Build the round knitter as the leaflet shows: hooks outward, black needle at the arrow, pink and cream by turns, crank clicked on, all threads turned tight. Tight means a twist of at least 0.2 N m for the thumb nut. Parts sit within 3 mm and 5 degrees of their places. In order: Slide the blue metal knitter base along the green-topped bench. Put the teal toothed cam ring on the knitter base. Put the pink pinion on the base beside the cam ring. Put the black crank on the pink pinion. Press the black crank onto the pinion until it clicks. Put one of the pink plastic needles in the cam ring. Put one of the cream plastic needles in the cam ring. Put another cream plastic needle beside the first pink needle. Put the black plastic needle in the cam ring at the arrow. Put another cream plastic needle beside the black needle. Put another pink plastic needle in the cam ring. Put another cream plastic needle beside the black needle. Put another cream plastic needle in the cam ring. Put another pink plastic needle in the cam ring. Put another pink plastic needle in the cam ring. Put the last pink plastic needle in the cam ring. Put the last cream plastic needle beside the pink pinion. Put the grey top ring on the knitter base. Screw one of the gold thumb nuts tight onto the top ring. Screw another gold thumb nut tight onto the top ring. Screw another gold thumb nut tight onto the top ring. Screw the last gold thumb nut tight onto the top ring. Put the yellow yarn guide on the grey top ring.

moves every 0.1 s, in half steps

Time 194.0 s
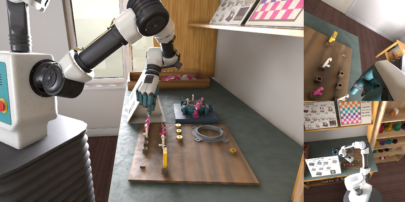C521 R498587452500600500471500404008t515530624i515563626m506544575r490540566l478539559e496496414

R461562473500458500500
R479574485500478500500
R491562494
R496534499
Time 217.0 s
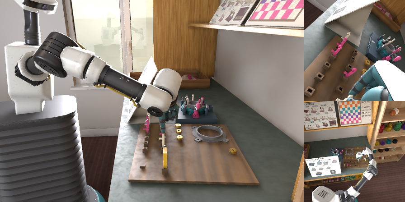C521 R509594426500600500509500600000t515540624i516554626m506544563r490542556l478542551e435522402

R495400503500498500500
R489390508500492500500
R470410528500472500500
R451444547500450500500
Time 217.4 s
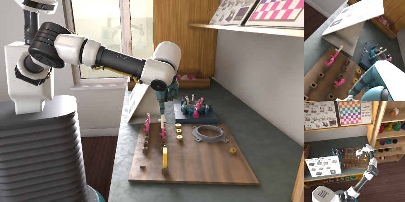C521 R508574428501600500503500600000t515540624i516554626m506544563r490542556l478542551e433516403

R441476550501436502500
R445490541501432502500t503510497m500501500r499501500
R449498528501432502500
R452498517501432502500
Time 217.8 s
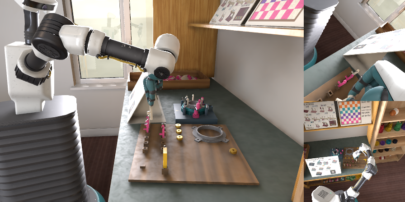C521 R497571436500600500460500591000t516539624i516554626m506545563r490543556l478542551e434511407

R460496506501434502500
R465496499501434502500
R472498490500432500500
R476498486500432500500
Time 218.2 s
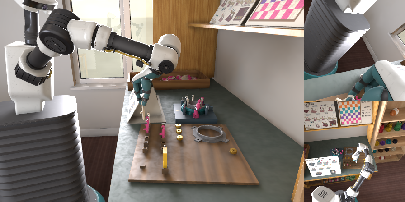C521 R491571436500600501424499565000t516539624i516554626m506545563r489543556l478542551e437508412

R483498477498432501500
R488496474499432503500
R497496470498434501500
R502496467500434500500
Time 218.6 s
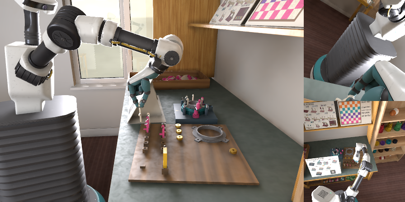C521 R489571431499600500403499524000t516539624i516554626m506545563r489543556l478542551e440506418

R510496465500434500500
R515496465498432501500
R521496463498432501500
R527496462498432501500
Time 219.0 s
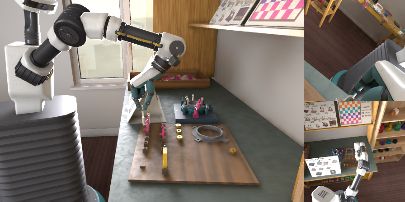C521 R492571423498600500402498480000t516539624i516554626m506545563r489543556l478542551e443504423

R535496463500432500500
R538498466499430498500t501510497
R544496467499432498500
R544496472497436499500
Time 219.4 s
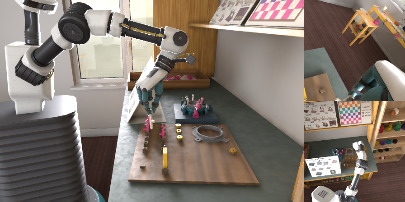C521 R500571416498600499421498439000t516539624i516554626m506545563r489543556l478542551e445503427

R530496484497458499500
R512496493499480498500
R500496500
hold
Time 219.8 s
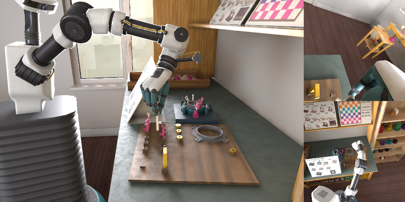C521 R504571414499600498434498425000t516539624i516554626m506545563r489543556l478542551e445502428

hold
B501501503
B504504513
B508509528
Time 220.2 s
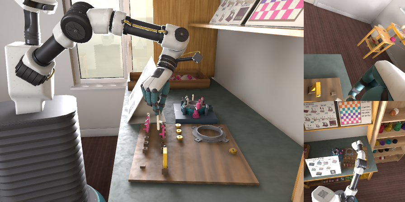C521 R505571416499600499435498424000t516539624i516554626m506545563r489543556l478542551e446502430

B513515543
B517520557
B520523566
B521525573
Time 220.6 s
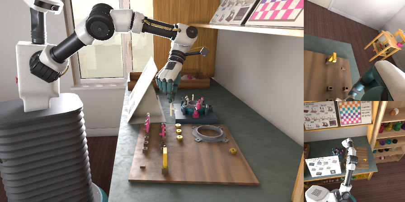C521 R520571449499600498447498415000t516539624i516554626m506545563r489543556l478542551e459502454

B522527577
B522527577
B521525572
B519522565
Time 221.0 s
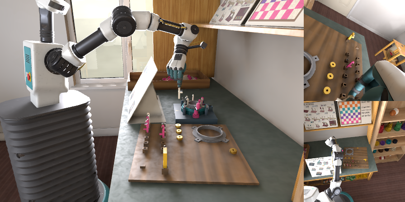C521 R532571498499600498466498406000t516539624i516554626m506545563r489543556l478542551e471502489

B516519556
B512515543
B508510529
B504504514
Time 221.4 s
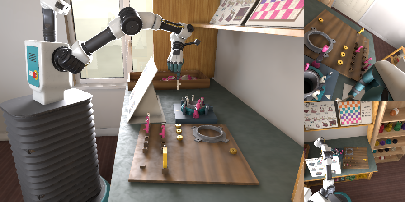C521 R534571527500600498478498402000t516539624i516554626m506545563r489543556l478542551e475502512

hold
hold
hold
hold
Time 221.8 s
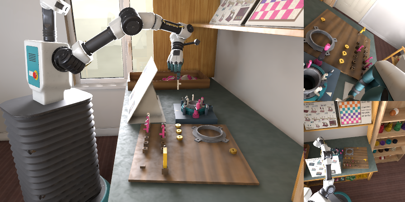C521 R534571529500600498479498402000t516539624i516554626m506545563r489543556l478542551e475502513

hold
hold
hold
hold
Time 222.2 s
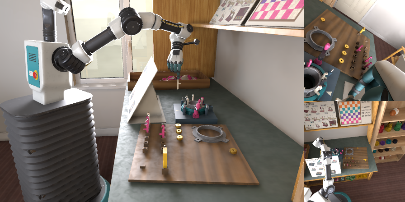C521 R534571530500600498479498402000t516539624i516554626m506545563r489543556l478542551e475502513

R522494492500484500500
R548490485498468500500
R578490475498452500500
R593494470498444498500
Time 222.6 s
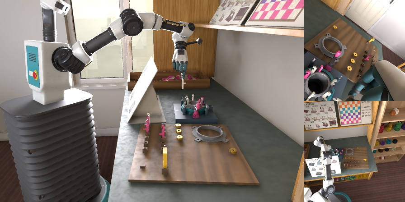C521 R542570527500600497497497400000t516539624i516554626m506545563r489543556l478542551e476504514

R601504466498438498500
R599516464498440498500
R572544473498454498500
R542568483498474498500
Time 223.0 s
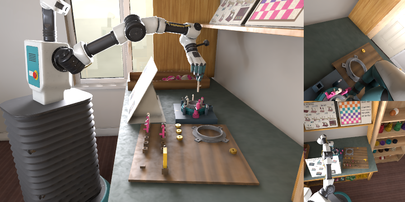C521 R561574521501600497533497406000t516539624i516554626m506545563r489543556l478542551e480510513

R514574494498488498500
R502556498
R496530500
hold
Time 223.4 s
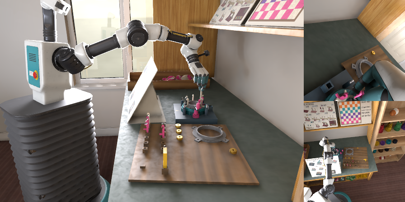C521 R563586520501600496538495408000t516539624i516554626m506545563r489543556l478542551e482515514

hold
hold
R496498500
R494502500500496500500
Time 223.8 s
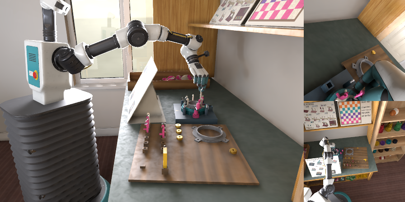C521 R563587520502600496538496408000t516539624i516554626m506545563r489543556l478542551e482515514

R492504500498492500500
R492506498498492500500
R494506498
R496508500
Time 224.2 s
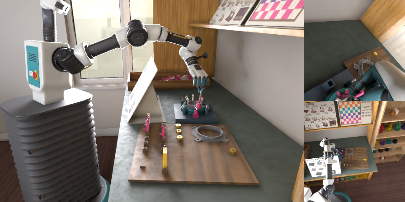C521 R562589520502600495542495409000t516539624i516554626m506545563r489543556l478542551e482515513

R496508500
R496508500
R496508500
R496508500
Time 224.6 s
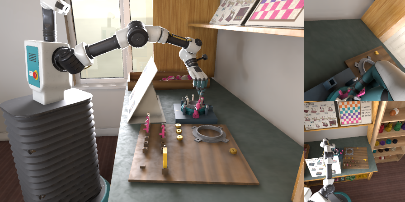C521 R562591520502600495542495409000t516539624i516554626m506545563r489543556l478542551e482516513

R496508500
R496508500
R496508500
R496510500
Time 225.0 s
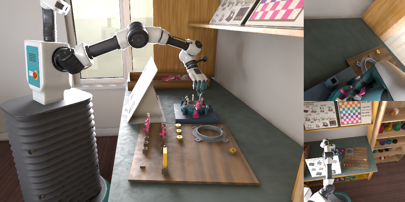C521 R562594520502600495542495409000t516539624i516554626m506545563r489543556l478542551e482517514

R496508500
R496508498
R496506498
R496504500
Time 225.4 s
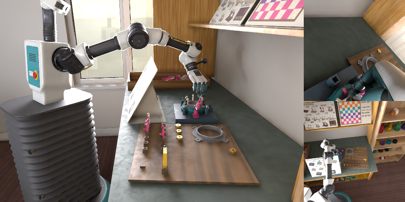C521 R562596520502600495542495409000t516539624i516554626m506545563r489543556l478542551e483518514

hold
R496496500
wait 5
Rt501508497i501492497
Rt500502499i500498499
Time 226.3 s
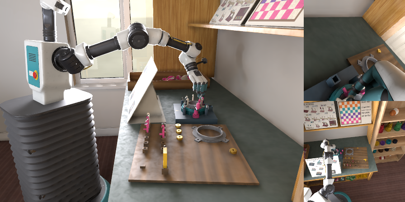C521 R562596520502600495542495409000t515539624i516555626m506545563r489543556l478542551e483518514

Rt500499500i500501500
Rt500496500i500503500
Rt501495500i500504500
Rt500496500
Rt500498500i499503500m500499503r500499502l500499502
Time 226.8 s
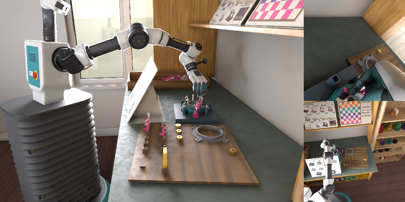C521 R562596520502600495542495409002t516534624i516558625m506545563r489543556l478542551e483518514

Ri499503500m500498503l501498502
R496490500m500498503
R496474500i500503500m500500502r500500502l500500502
R496460500r500500502l500500501
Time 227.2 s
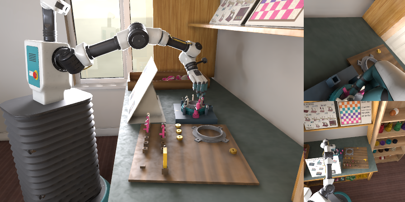C521 R562595520502600495542495409002t516534624i516560625m506543567r490542559l478540553e483518514

R496466500i500501500m500500502l500500502
Rm500499503r500500502l501499503
Ri500499500m500500505r500500503l501499503
Rm500500505r500501503l501499503
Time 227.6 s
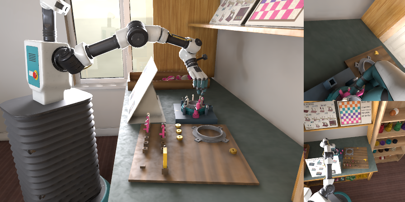C521 R562591520502600495542495409003t515534624i516561625m506543570r490541562l478539557e482516513

Rt499497500i499501500m500500502r500500502
R496482500t499494500i499505500m500500502r500500502l500500502
R496462500
R496460500
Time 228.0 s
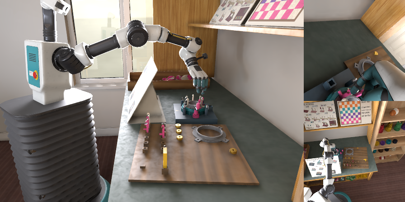C521 R563590520502600495542495409008t515530624i515563625m506543573r490542564l478539559e481515513

R496474498r500499501
hold
Rr500499501
R496498500
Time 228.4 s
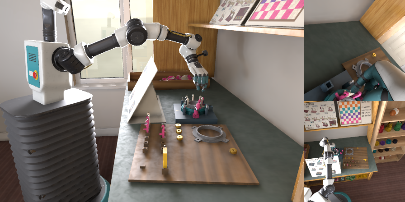C521 R563586520502600495542495409011t514528624i515565625m506543574r490541565l478539559e481514512

hold
hold
B499498496
B495494485
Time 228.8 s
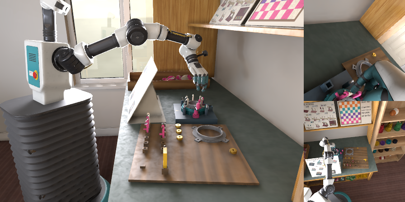C521 R562586520502600495542495409011t514528624i515565625m506543574r490540566l478539559e481514512

B490489469
B485484453
B482479441
B478476431
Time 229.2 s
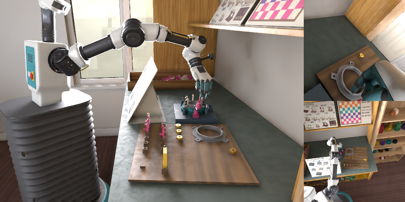C521 R560586487501600495530495405011t514528624i515565625m506543574r490540566l478539559e478514489

B476474426
B475474424
B477475427
B478477432
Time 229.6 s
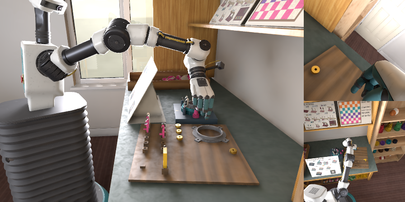C521 R547586433500600495510495401011t514528624i515565625m506543574r490540566l478539559e468514452

B481479440
B486484454
B491489469
B495495485
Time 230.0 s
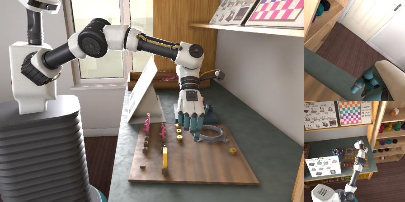C521 R532586398499600495496495400011t514528624i515565625m506543574r490540566l478539559e456514430

hold
hold
hold
hold
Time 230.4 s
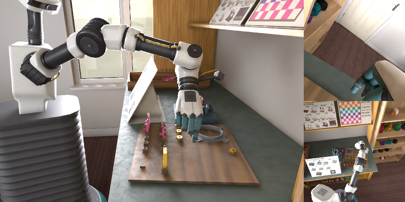C521 R531586398499600495495494400011t514528624i515565625m506543574r490540566l478539559e455514428

hold
hold
hold
R484496526500478500500
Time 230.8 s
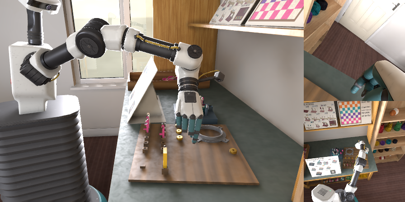C521 R531586397499600495495495400011t514528624i515565625m506543574r490540566l478539559e455514428

R470496548502454499500
R458494572502436499500
R454494579502432499500
R453496586503432501500
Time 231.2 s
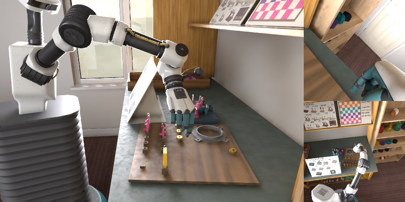C521 R525586409501600495531495405011t514528624i515565625m506543574r490540566l478539559e445504420

R453498590504434503500
R449498595504432503500
R445496597503432501500
R439496602503432501500
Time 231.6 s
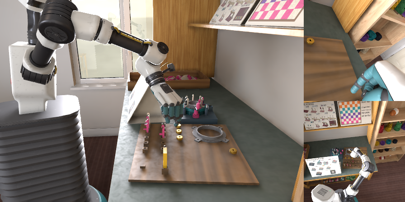C521 R516586426501600498570497428011t514528624i515565625m506543574r490540566l478539559e434501412

R436496604503434501500
R432496606501434502500
R431498604501436502500
R429510600502440504500
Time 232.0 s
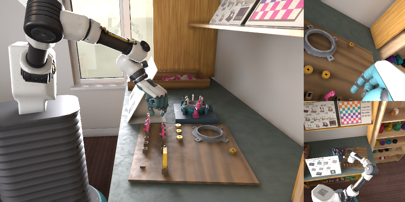C521 R503586446501600499594498466011t514528624i515565625m506543574r490540566l478539559e428500407

R435528589502448504500
R455558558501464502500
R478580527
R493580508503496501500
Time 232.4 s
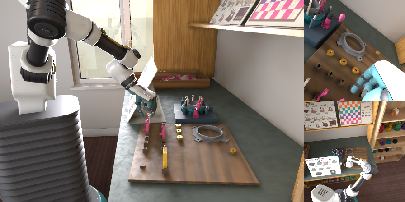C521 R494596458500600499600500491011t514528624i515565625m506543574r490540566l478539559e431498412

R497560504
R499530503
R496510502
hold
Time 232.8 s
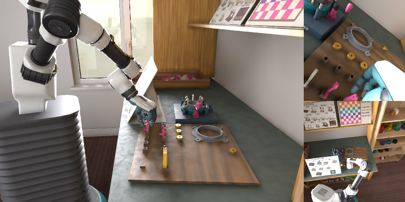C521 R494604459500600500600500491011t514528624i515565625m506543574r490540566l478539559e437498417

hold
hold
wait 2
R501498502
hold
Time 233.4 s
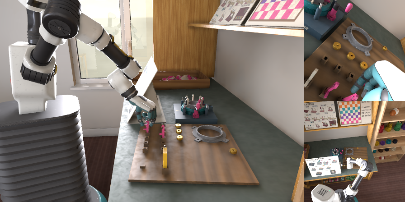C521 R494604459500600500600500491011t514528624i515565625m506543574r490540566l478539559e437498417

hold
hold
R498496501t500504500i500496500
hold
R498496501t500504500i500496500
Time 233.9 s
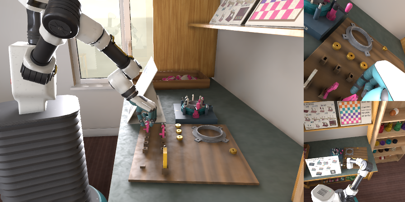C521 R494604458500600500600500491008t515530624i515564625m506543574r490540566l478539559e437498417

Rt500504500i500495500
hold
Rt500503500i500495500
Rt500503500i500495500
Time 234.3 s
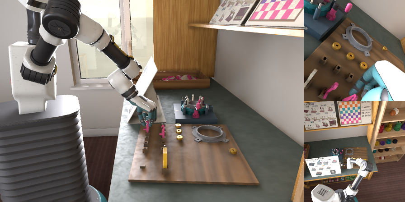C521 R495604458500600500600500491001t515534624i516558626m506543574r490540566l478539559e437498417

Rt500503500i500495500
Rt501500500i500498500
Rt501504499i501495498
Rt501508497i502491496m500500497r500500497l501501498
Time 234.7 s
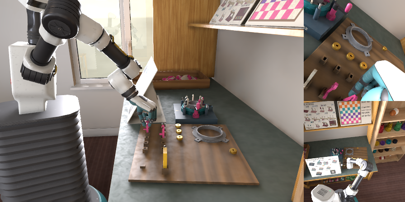C521 R495604458500600500600500491000t515535624i516555626m506543574r490540566l478539559e437498417

Rt501512496i502489495
Rm500500497r500500497l501501497
Rm500500497r500500497
Rm500500497l501500498
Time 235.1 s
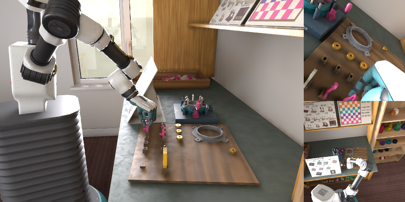C521 R495604458500600500600500491000t515536624i516555625m506544570r490541562l479540556e437498417

Rm500500497r500500497l500500498
R496496502
R496492502m500500497r500501497l500500498
R496486502
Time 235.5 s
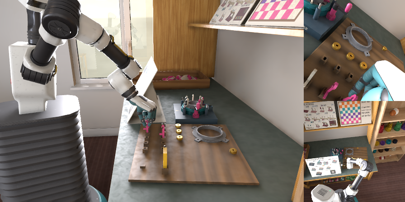C521 R494604458500600500600500491000t515536624i516555625m507544567r490541559l479540554e437498417

R498480501m500500497r500501498l500501498
R498476501
R499470503i502490497m500501498r500501498l500501498
R497462504
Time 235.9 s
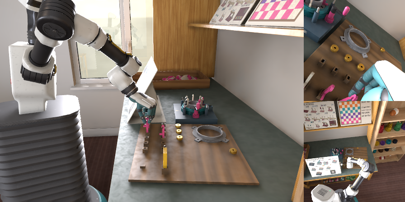C521 R494600458500600500600500491000t515537624i516555625m507544564r490542557l478541552e434499413

R497442504
R498418501500502500500
R499394494500506500500
R500384482500514500500
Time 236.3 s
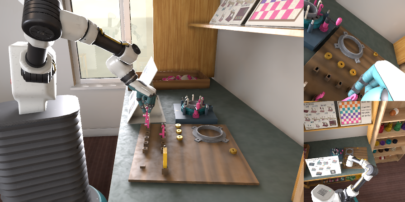C521 R495589458500600500599500490000t515537624i517555626m507545563r490542556l478541551e425499406

R505408453500534500500
R510440421499556498500
R511470401499570498500
R507480398499572498500
